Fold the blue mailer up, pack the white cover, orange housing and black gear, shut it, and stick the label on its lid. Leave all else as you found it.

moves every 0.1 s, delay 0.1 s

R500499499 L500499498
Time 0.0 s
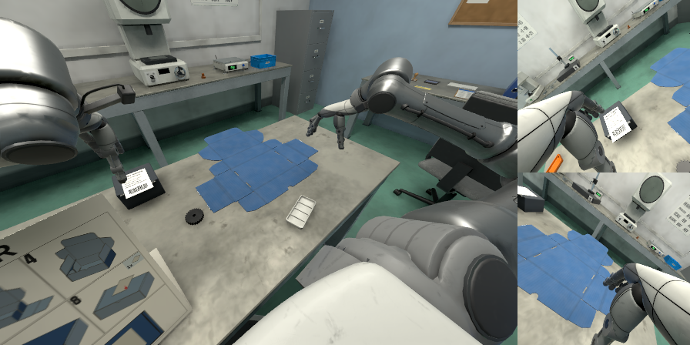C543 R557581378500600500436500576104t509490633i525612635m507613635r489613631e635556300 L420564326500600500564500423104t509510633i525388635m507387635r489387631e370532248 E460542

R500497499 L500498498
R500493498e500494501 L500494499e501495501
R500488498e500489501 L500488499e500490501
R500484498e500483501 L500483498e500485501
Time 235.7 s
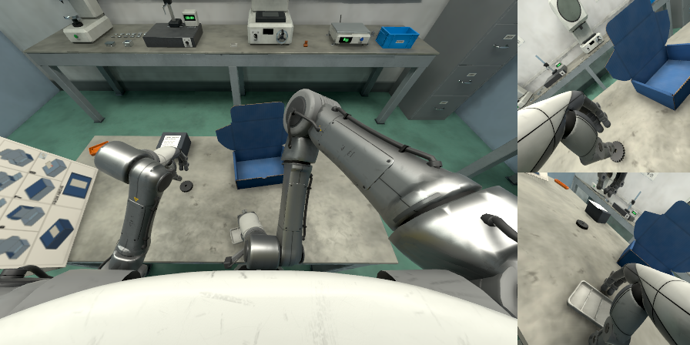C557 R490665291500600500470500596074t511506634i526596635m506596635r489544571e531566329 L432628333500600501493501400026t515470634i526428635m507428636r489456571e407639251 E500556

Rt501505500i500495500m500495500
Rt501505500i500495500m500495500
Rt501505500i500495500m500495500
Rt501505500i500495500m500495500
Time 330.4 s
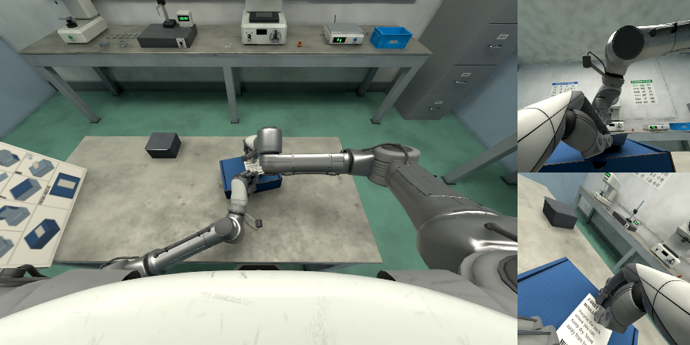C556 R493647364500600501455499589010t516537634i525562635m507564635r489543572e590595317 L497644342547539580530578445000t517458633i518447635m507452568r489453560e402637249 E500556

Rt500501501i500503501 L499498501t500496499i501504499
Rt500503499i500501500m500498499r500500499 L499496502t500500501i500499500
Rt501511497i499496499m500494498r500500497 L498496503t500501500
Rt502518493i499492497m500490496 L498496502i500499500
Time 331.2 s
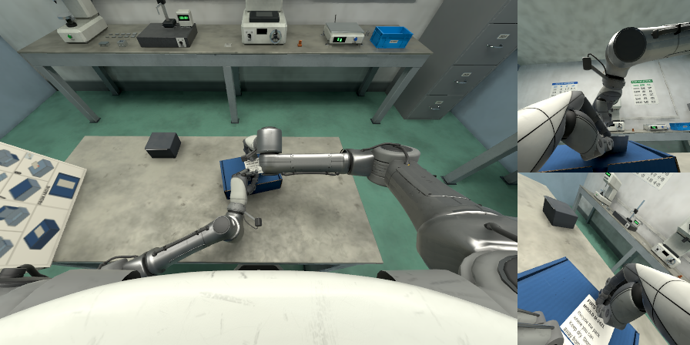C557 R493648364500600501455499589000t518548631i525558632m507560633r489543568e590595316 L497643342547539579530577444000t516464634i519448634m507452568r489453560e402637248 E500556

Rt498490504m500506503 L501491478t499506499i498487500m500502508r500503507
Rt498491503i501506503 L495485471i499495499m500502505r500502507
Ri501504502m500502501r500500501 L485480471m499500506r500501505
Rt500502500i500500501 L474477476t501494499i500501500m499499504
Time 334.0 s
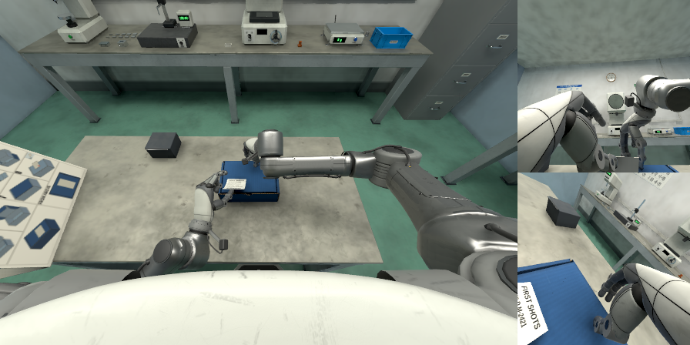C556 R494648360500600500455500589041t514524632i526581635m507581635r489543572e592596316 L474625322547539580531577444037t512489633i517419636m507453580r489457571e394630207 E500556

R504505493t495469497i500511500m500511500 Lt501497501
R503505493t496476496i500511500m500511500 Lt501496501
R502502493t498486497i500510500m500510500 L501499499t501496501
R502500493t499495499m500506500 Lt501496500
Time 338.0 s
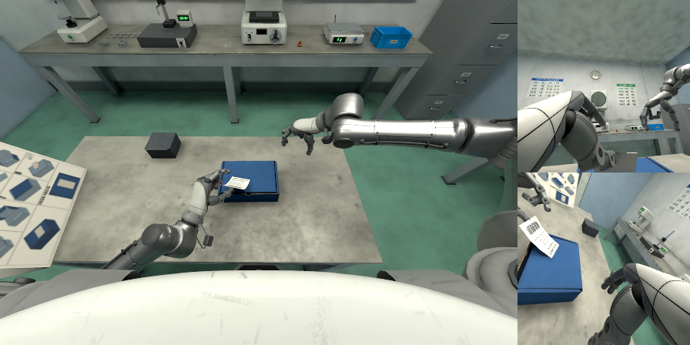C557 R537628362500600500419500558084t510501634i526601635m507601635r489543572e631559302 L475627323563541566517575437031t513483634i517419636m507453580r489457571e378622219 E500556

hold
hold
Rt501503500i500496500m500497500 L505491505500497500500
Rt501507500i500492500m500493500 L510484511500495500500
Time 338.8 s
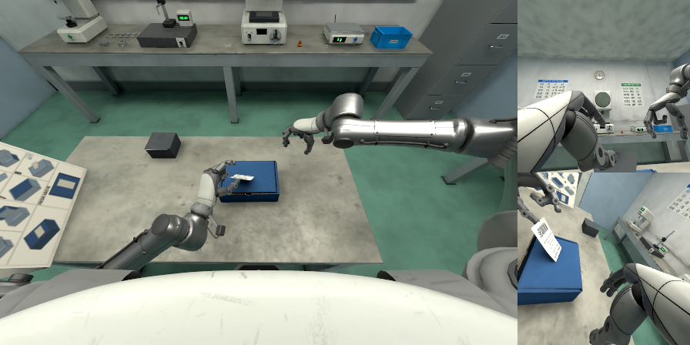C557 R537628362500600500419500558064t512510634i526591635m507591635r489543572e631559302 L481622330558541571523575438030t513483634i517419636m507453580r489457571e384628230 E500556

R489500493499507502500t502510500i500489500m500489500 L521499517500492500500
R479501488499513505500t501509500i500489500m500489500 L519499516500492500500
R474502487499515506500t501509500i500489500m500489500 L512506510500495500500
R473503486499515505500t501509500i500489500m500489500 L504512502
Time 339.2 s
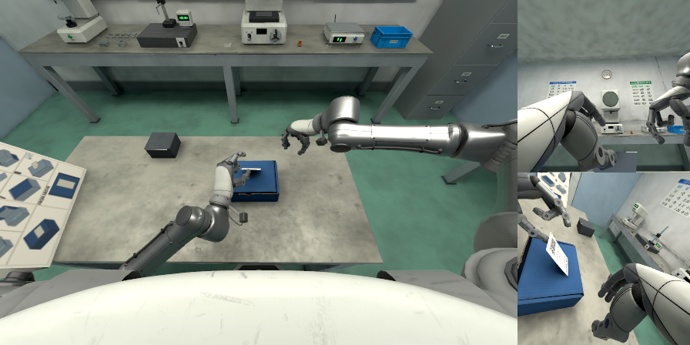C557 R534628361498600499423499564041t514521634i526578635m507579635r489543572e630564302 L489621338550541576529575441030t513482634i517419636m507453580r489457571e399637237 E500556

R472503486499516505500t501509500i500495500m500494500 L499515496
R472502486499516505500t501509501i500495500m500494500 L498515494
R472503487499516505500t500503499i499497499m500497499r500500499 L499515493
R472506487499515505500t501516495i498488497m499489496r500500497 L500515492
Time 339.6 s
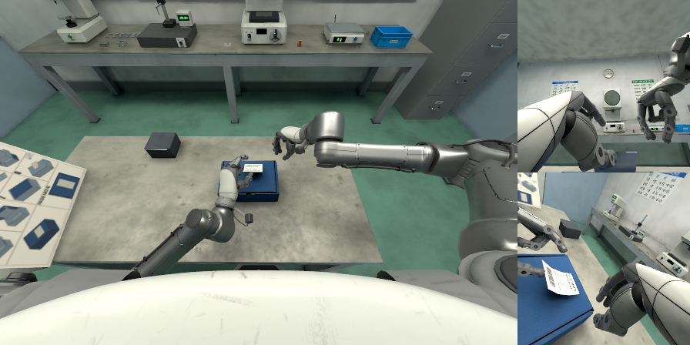C557 R521629355489599499443495582018t516533634i526567635m507567636r489543572e624579302 L491628339548541578531575442030t513482634i517419636m507453580r489457571e403639233 E500556

R472511491499515503500t500501500i500498500m500498500r500501500 L500515493
R472516495499516500500t500506498i500499499m500498499r500500501 L500515493t500501500
R471520499498517498500t501518493i499493497m500492496r500500499e459529512 L500515494
R472521500498515498500t499497501i500502501m500502501r500500501e459524511 L500514494
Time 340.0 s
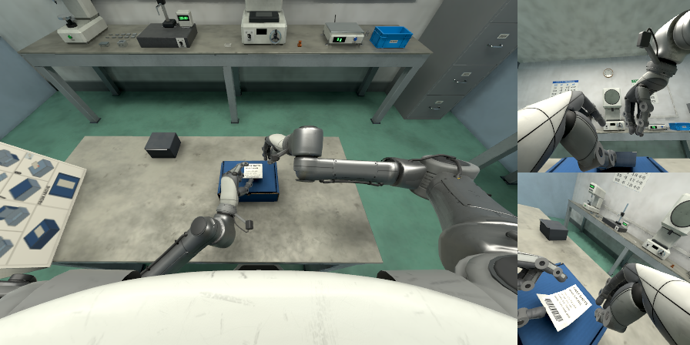C557 R509634351484599500464494593005t517540633i525561634m506561634r489544571e612594305 L491634336548541578531575442030t513482634i517419636m507453580r489457571e404639227 E500556

R482513500499509498500t499502500i500499500m500499500r500500499 L500509496
Rt498490504i501504502m500507503r500500501
Rt499494502
Rr500500501 L500499499
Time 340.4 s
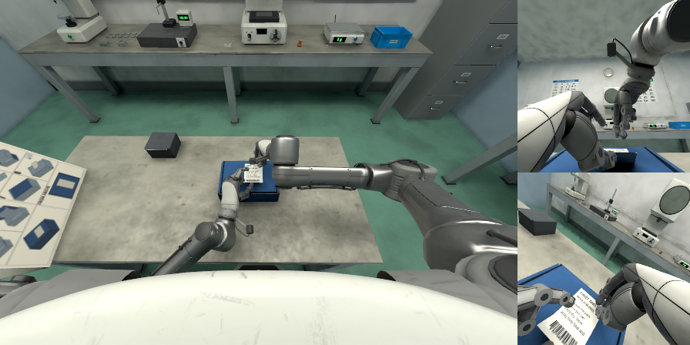C557 R501640351486599500479497598001t518543632i525560634m506560634r489544570e601601308 L491639335548541578531575442031t513483634i517419636m507453580r489457571e407639224 E500556

hold
Lt500499500
R500500500
hold
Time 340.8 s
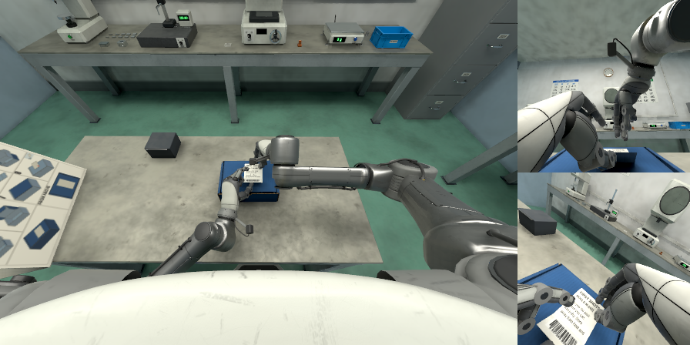C557 R501640351486599500478497598009t516538634i526563636m506564635r489544571e601601308 L491639335548541578531575442031t513483634i517419636m507453580r489457571e406639224 E500556

hold
hold
R495510503500500497500
R492520505501500495500
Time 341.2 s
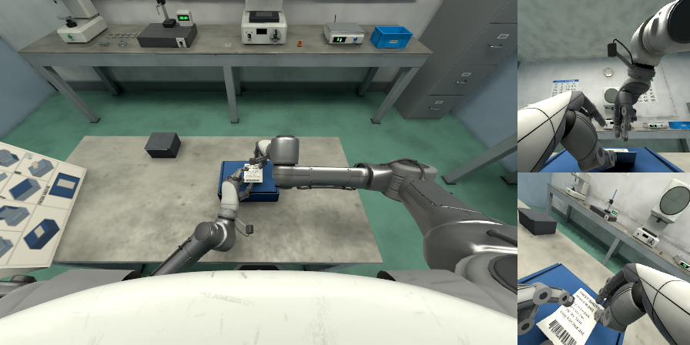C557 R501640352486599500478497598009t516538634i526563636m506564635r489544571e601601308 L491639335548541578531575442030t513483634i517419636m507453580r489457571e406639224 E500556

R494518504501500496500
R498511501
R500507500
R500507499
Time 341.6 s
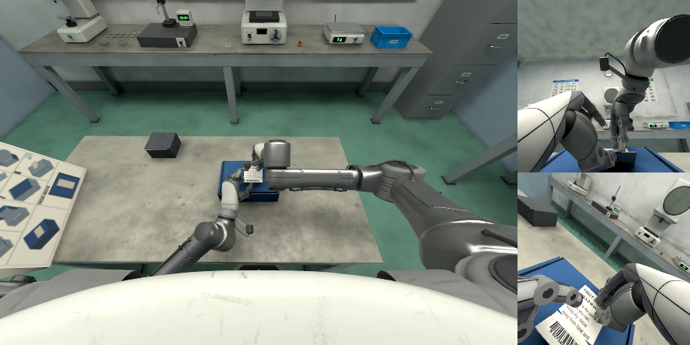C557 R499647354491600500478498597009t516538634i526563636m506563634r489544571e596603308 L491639335548541578531575442030t513483634i517419636m507453580r489457571e406639224 E500556

R501507499i500501500 Lt500500499
Rm501502502
hold
Lt500499500
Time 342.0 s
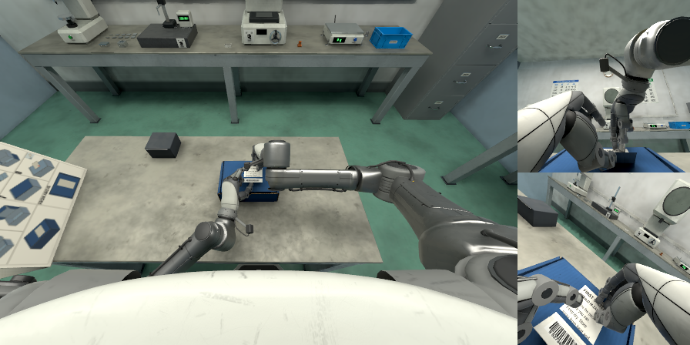C556 R499647354491600501478497597009t516537634i526563635m506563634r489544571e596604309 L491639335548541578531575442031t513483634i517419636m507453580r489457571e406639225 E500556

Ri500501500 Lt500499501
Rm500503503 Lt500498501
Rt499497501i500503500m500506503 Lt501497501
R501508497t499493501i500506500m500511503
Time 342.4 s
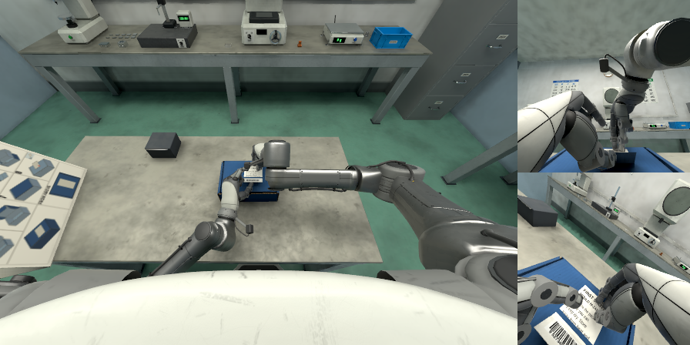C556 R499647355491600501478497597010t516537634i526564635m507562634r489544571e596604309 L491639335548541578531575442030t513482634i517419636m507453580r489457571e406639225 E500556

R501508495501500500500t498488500i500508500m500516502 Lt500498500
R500508494t497483500i500509500m500521502
R500508494501500500500t497480501i500508501m500521503
R500508495501500500500t497481501i500507500m501517503
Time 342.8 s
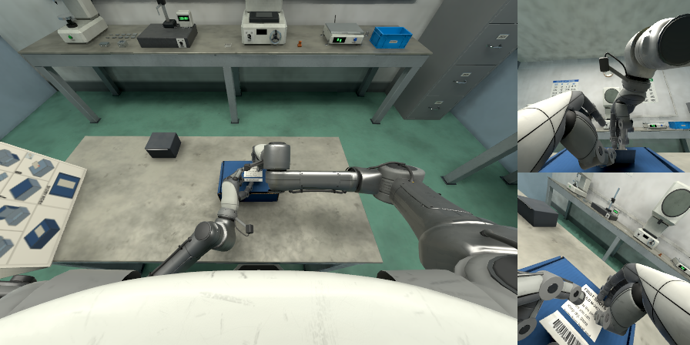C556 R499647353491600502478496597019t516535633i525571635m506570634r489544571e596604308 L491639335548541578531575442027t514479634i517419636m507453580r489457571e406639225 E500556

R501509494501500500500t497483501i500505500m501513503
R501509494501500500500t497484502
R501509494501500500500i500499500m501507502
Rt497484503m501505503
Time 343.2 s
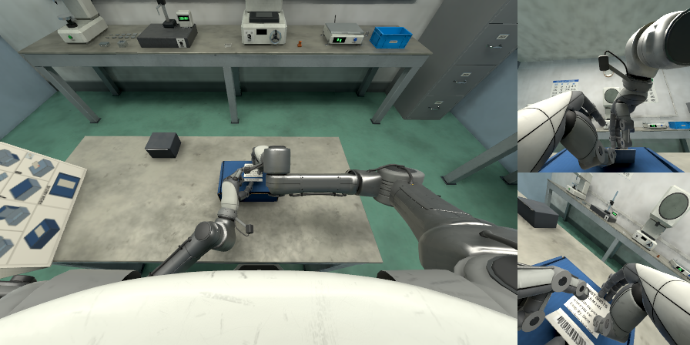C556 R499647352491599505478493597035t515528632i525578635m507581635r489544571e596606307 L491639335548541578531575442027t514479634i517419636m507453580r489457571e406639225 E500556

Ri500497500m500502502
R500510496t497482503m500500502
Rt497482503m500499502
Rt497481502m500498501
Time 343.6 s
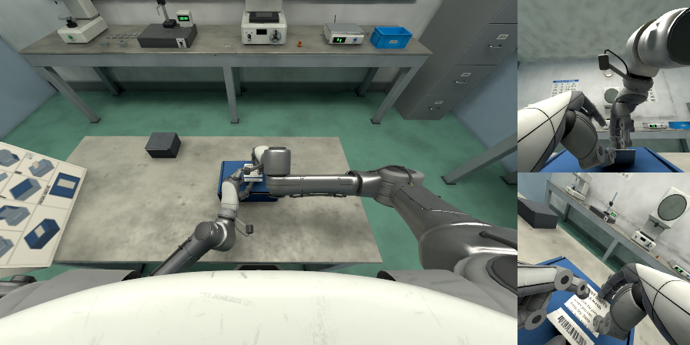C556 R499647352491599506478492597034t515529633i525576635m507582636r489544571e596606307 L491639335548541578531575442027t514479634i517419636m507453580r489457571e406639225 E500556

Rt497481502m500498500 L501499499500500502500
Rm500497500 L502498499500500507500
Rm500497500 L503497499500500510500
R501511497500500499500t497481502m500496500 L504497499500500511500
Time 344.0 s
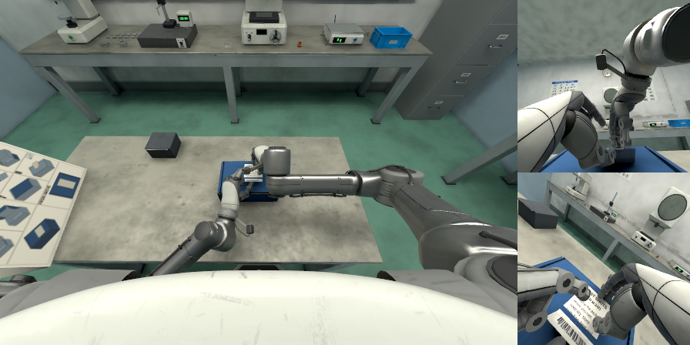C556 R499647352491599505478493597034t515527634i525575635m507580637r489544571e596606307 L491638335546543578527577442027t514479634i517419636m507453580r489457571e405639226 E500556

Rm501496500 L505497499499500512500
Rm501496499 L504497498499500512500
Rt498487501m500497499 L504496498500500512500
Rt500502500i500497500m499495498r500500499 L504497498500500512500
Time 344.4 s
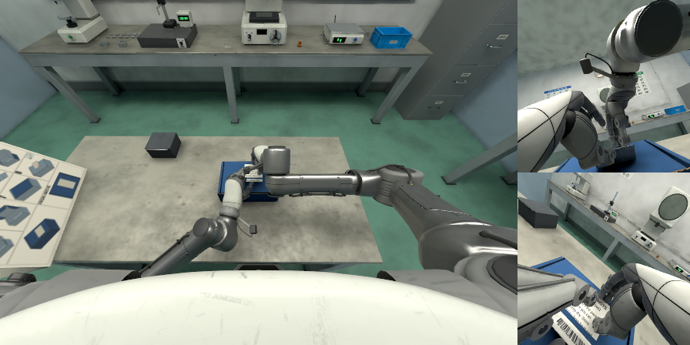C556 R499647352491599505478493597034t515526634i525575635m507576636r489544571e596606307 L492638335537551578514580441027t514479634i517419636m507453580r489457571e403638232 E500556

Rt500510498i499494499m499494498r500500497 L504498499500500509500
Rt501511498i499494499m500495498
Rt499495501i500503500m500504500r500500501 L500499500500501501500
Rt498491502m500506501 Le500500499
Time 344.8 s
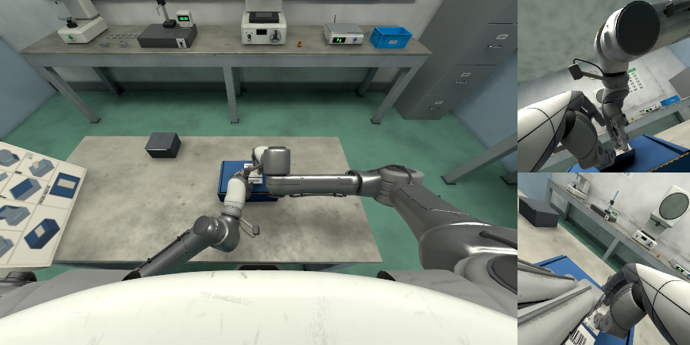C556 R499647352492600504478494597023t516532632i525571635m507571634r489544569e596606307 L493637334530555578504581441027t514479634i517419636m507453580r489457571e401638236 E500556

Rt498489503i501505501m500507502 L499500501500500500500
Rt498489503m500505502 L500500500
Rt498489503
R500510497t497484502i500504500m500507501 L493499498500500497500
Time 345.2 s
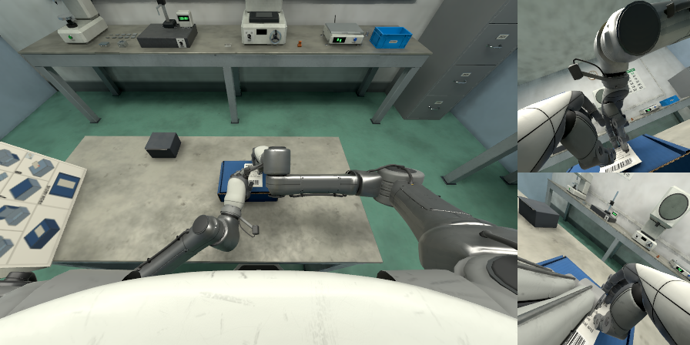C556 R499647352491600505478493597028t515531633i526575635m507575635r489544571e596606307 L493637334530555578503581441027t514479634i517419636m507453580r489457571e402638235 E500556

Rt496478502i500507500m500512501 L480498495500500490500
Rt495472501i500510500m500516500 L468496493500500485500
Rt494466500i500511500m500518500 L462494493500500484500
Rt494460498i500511500m500509499 L460491494501500487500
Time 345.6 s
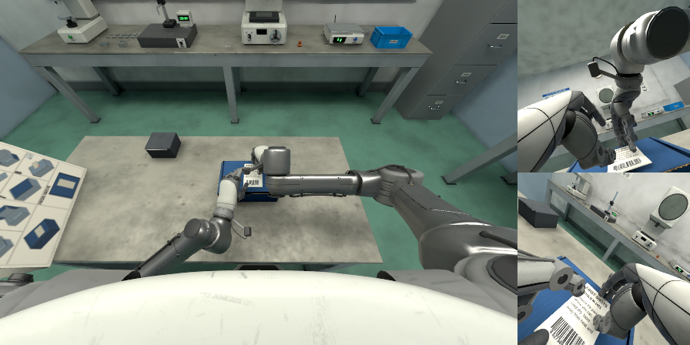C556 R499647352491599505478493597039t515529633i526582635m507587636r489544571e596606307 L486636332537551577513580441027t514479634i517419636m507453580r489457571e396635228 E500556

R501511494500502499500t493457495i500511500m500505500e499504497 L461489495501499490500
R502512492t494457493i500510500m500504500 L462487495500499492500
R502512492501502499500t495464492 L462486496500500493500
R501507494502503500500 L462484498501500495500e476478485
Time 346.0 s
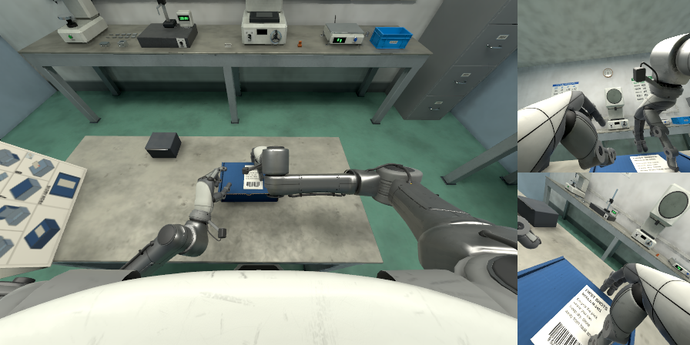C556 R499648350492600503480495598090t509490631i526596636m507597635r489544571e596606307 L469631330545544578526576441027t514479634i517419636m507453580r489457571e385627219 E500556

R500505494501503500500t501518505i499495500m500495500r500500499 L463482501501499497500
R500504494500502499500t503546508i499485500m500484499r500500497 L464481503
R500504494499502499500t504564504i498474499m499473497 L464480504e480476492
R500505494500503499500t504564500i498473498m499470495r500500497 L471483504e493488485
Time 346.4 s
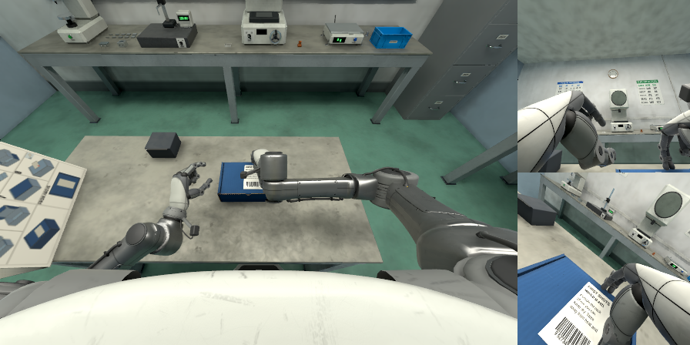C556 R499648349493600506483493598104t507479628i526600635m507602635r489544571e594608306 L455625330548541578530575441027t514479634i517419636m507453580r489457571e373616215 E500556

R499508495t504555494i499489499m500487498r500500497 L486492502e501498489
R499510497502503500500t498490498i502521501m501520503r500500503 Le503502496
R500508498502504500500t494465500i502526502m501525504
R501506496t493457502i503530501m500522503 L501499500
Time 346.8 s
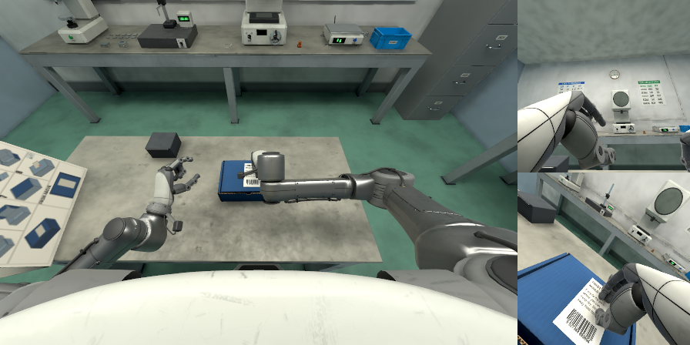C556 R498648347494600504486495599021t517539631i524574634m507579633r489544567e592609307 L445620332547541578530575442027t514479634i517419636m507453580r489457571e371612212 E500556

Rt494462499i501513499m500513501
Rt495465497i500502499m500503500
R503510496501500499500t495467496i499497501m500499500
Rt496475495i500497500
